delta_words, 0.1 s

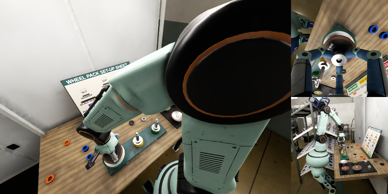R -170 536 166, -1 100 0, -63 -1 77, 32, tips 0 -25 132, 21 11 132, -20 12 132. Base. Head -36 44. Camera 1536, 0 69 72, 100 0 0

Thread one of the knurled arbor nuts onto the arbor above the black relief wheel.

R down 1 cw 23 close 15t500518489i477487482m522486483 B500500500
